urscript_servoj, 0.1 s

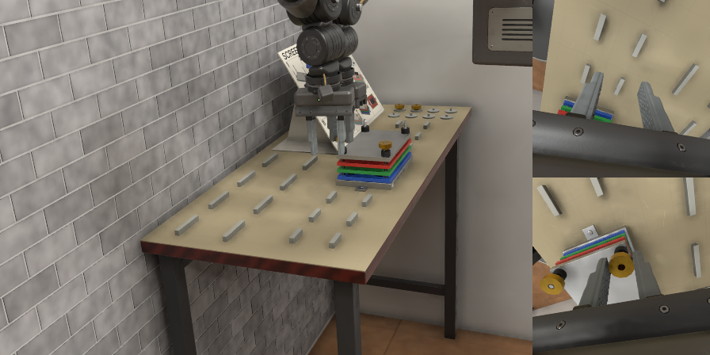R joints 91 -14 -113 80 -67 5 -87, 459 77 114, 0 0 -100, 100 3 0, 29. L joints 102 32 -126 128 -60 -9 111, 400 235 142, 0 0 -100, 94 35 0, 44. Torso joints 807. Base. Camera -280 1343 569, 57 -75 -35, -81 -58 -9
servoj([1.5872, -0.2452, -1.9676, 1.3895, -1.1775, 0.0838, -1.5268]) # right
rq_move(188) # right
servoj([1.7824, 0.5521, -2.1912, 2.2332, -1.0527, -0.1534, 1.9388]) # left
rq_move(154) # left
set_torso([0.807])
set_base([0.000, 0.000, 0.0000])

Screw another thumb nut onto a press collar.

servoj([1.5729, -0.2502, -1.9792, 1.3759, -1.1703, 0.0762, -1.5339]) # right
rq_move(201) # right
set_base([0.000, 0.000, -0.0001])
